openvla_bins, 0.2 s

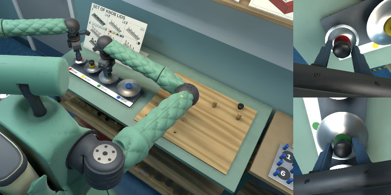R -225 -148 1450, -4 64 77, 41 -69 59, 42. L -421 -262 1526, -4 63 77, 36 73 -58, 42. Base. Camera 1124, 4 -64 -77

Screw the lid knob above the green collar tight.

129 128 128 131 73 62 97 128 128 128 132 73 62 96 128 128 128
